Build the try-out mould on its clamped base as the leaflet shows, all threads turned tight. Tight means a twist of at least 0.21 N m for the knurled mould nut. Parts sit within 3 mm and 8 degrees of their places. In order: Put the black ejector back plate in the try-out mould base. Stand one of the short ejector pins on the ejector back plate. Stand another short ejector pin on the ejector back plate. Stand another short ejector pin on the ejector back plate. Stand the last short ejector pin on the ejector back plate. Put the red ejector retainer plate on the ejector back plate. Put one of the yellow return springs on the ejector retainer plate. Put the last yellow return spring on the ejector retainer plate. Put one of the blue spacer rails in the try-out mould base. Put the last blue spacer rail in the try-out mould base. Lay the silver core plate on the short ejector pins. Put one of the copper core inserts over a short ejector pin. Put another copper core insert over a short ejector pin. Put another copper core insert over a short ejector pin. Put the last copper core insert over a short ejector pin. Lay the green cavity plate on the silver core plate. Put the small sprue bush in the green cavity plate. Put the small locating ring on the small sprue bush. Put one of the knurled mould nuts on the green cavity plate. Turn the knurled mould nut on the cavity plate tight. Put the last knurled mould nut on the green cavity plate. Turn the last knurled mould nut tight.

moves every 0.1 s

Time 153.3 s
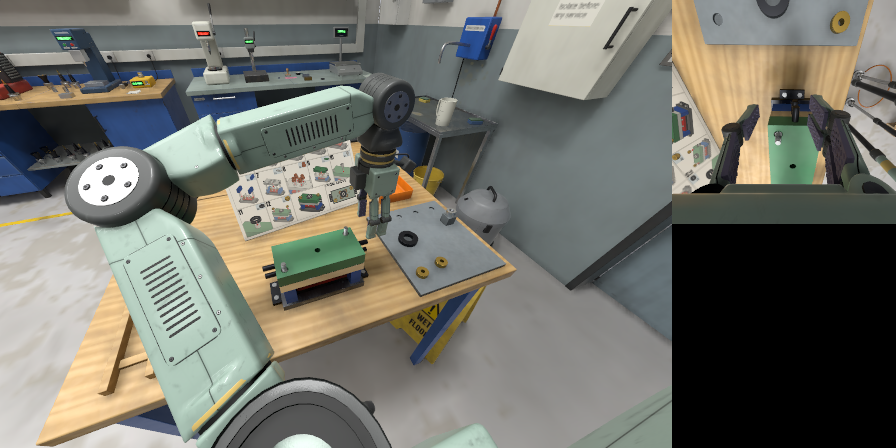C542 R521585350500600499534499406059e442541311

R551505528
R551506528
R551506528
R550506527
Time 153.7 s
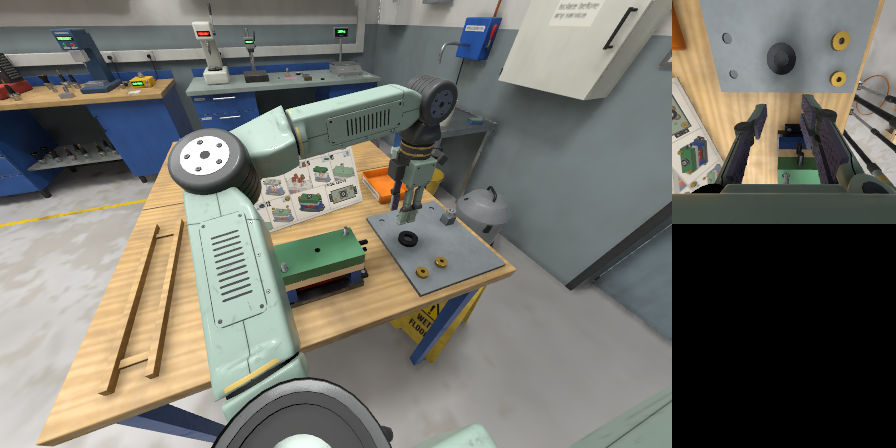C542 R542587362500600499534499406044e462541324

R550506527
R551507528
R550507528501499500500
R550508528
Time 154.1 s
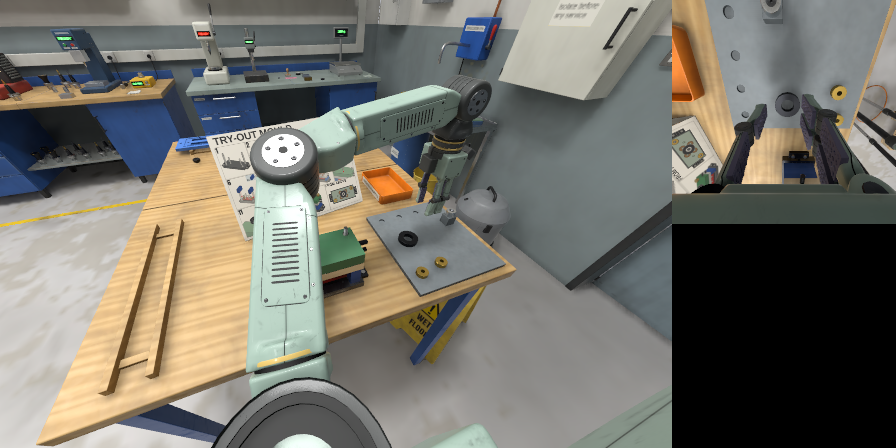C542 R563590373500600499535499406044e485544331

R548508526
R545509525
R541512523
R534515520
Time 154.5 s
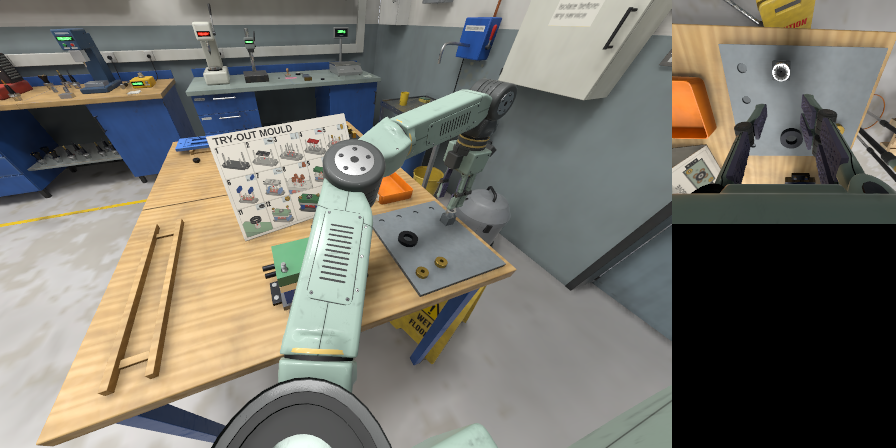C542 R581593383500600499535499406044e509549332

R526519515
R516517510
R507511505
hold
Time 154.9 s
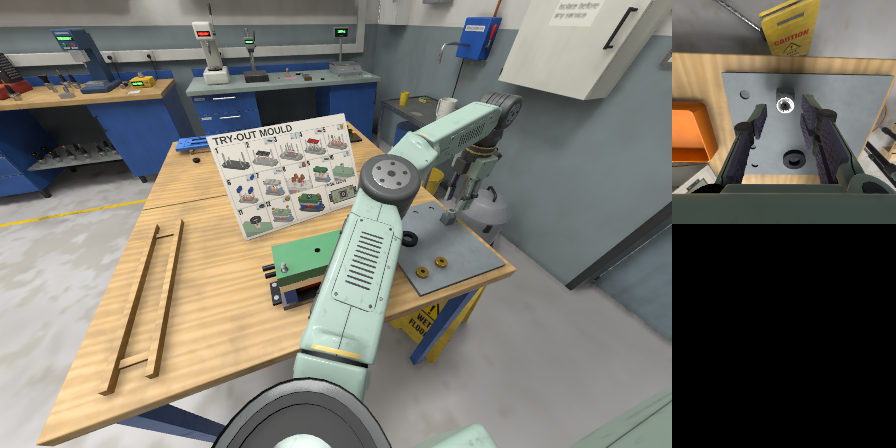C542 R589599387500600499535499406044e520554331

hold
hold
R498507499
R497515497
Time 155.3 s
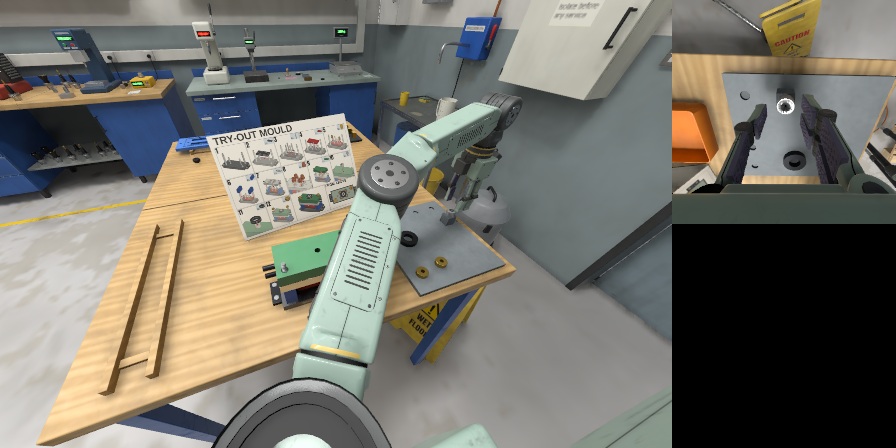C542 R589600387500600500535500406044e519554332

R498520498e488503504
R500519499500500500476
R500513500
hold
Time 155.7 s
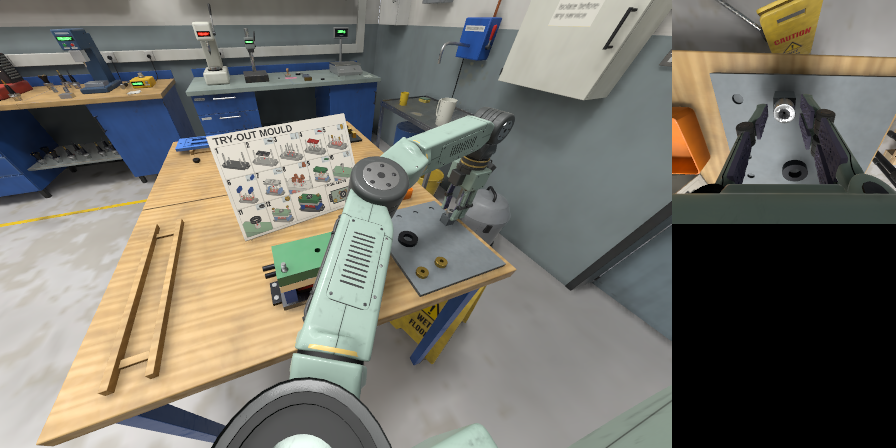C542 R588607386500600500535500406038e516556333

hold
R500500500
hold
hold
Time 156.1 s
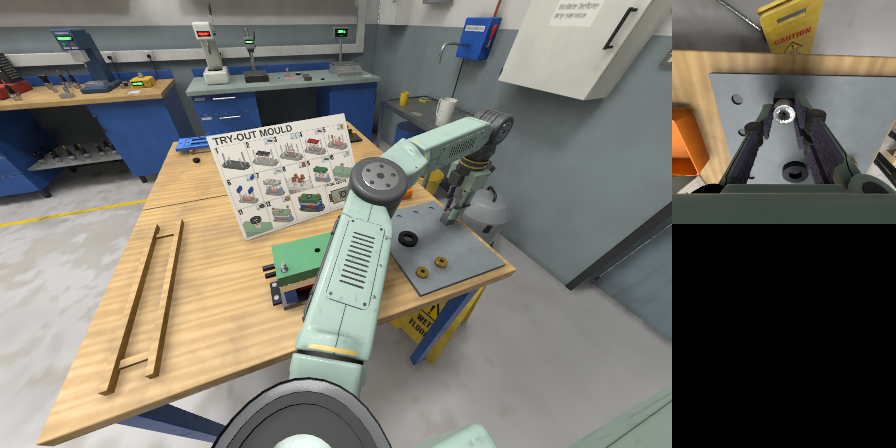C542 R588608386500600500535500406027e516556333

R500500500500500500492
hold
R500501500
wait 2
R500489500
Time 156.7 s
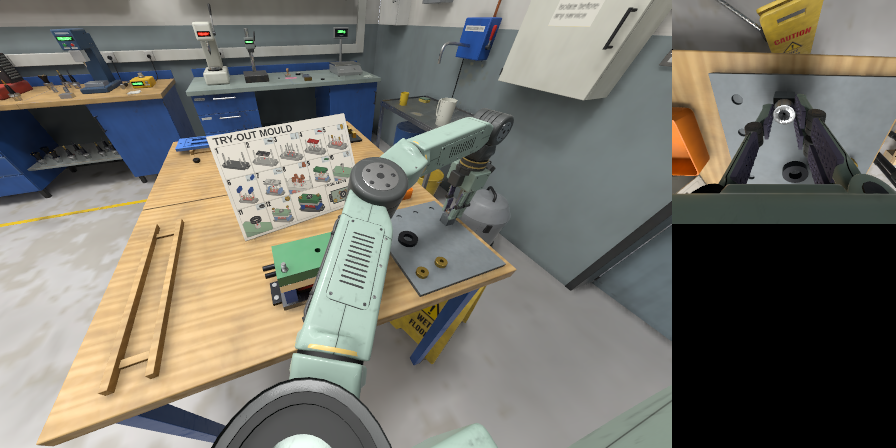C542 R588608386500600500535500406026e516556333

R500476500
R499461499
R496454497
R488451493
